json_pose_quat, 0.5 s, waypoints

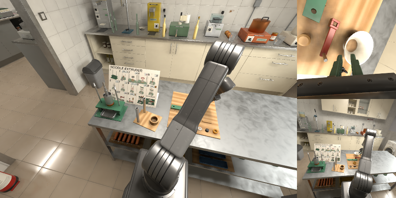R 674 -264 100, 40 21 -89, 79 43 45, 19. Base. Head 13 45. Camera -88 17 762, 69 16 -71, 23 -97 0
{"arm": {"position": [0.674, -0.264, 0.100], "rotation": [0.119, 0.498, 0.836, 0.197], "gripper": 0.019}, "base": [0.000, 0.000, 0.000], "head": [0.232, 0.785]}

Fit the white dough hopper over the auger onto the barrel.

{"arm": {"position": [0.687, -0.255, 0.058]}}
